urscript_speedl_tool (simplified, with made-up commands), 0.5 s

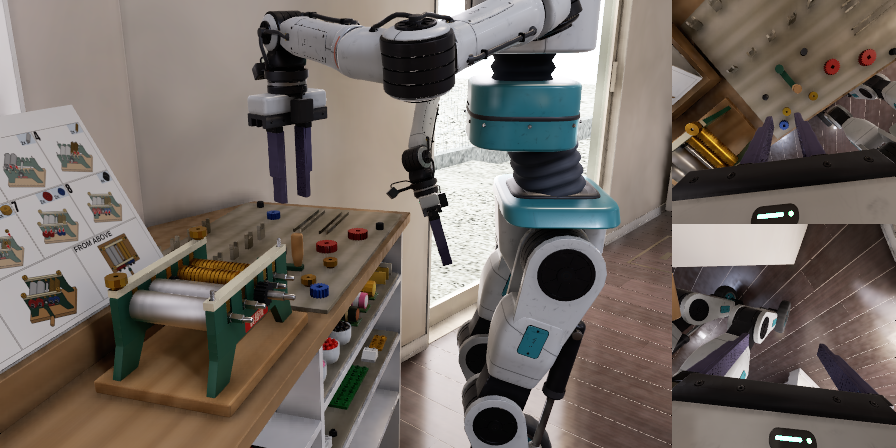R 271 559 1510, 28 94 -19, 10 16 98, 128. L -78 258 1012, 1 100 3, 72 -2 69, 39. Base. Camera 1175, -1 30 95, 100 2 0

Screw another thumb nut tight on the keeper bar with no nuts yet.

right: speedl(in_tool([0.000, 0.000, 0.000, 0.00, 0.00, 0.00]), a=5)
right: rq_move(0)
left: speedl(in_tool([0.001, 0.074, 0.067, 0.01, 0.00, -0.70]), a=5)
left: rq_move(177)
set_base([0.000, 0.000, 0.000])
